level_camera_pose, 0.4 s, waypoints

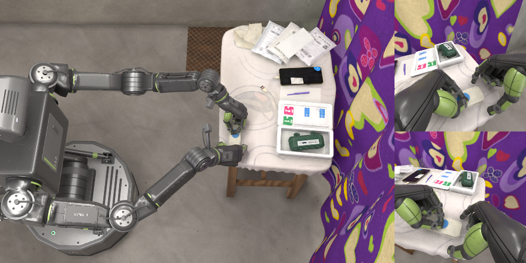R 74 1588 596, 8 83 55, 99 -1 -13, 45, tips 15 6 124, 15 87 125, 6 44 74, -10 41 66, -21 39 60. L 83 1586 649, -4 87 -49, -99 3 15, 0, tips 21 -40 122, 17 -50 122, 7 -44 66, -10 -40 59, -21 -40 53. Camera 1610, -3 92 38, 100 3 0
R519897399508583555599499487045t500500500i500500500m500500500r500500500l500500500 L521896412496587451401503515000t500500500i500500500m500500500r500500500l500500500

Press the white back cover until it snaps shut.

R519898399507583555599500487045 L522897412495587451401503515000t495504502i499493503m500500501r500499501l500499502
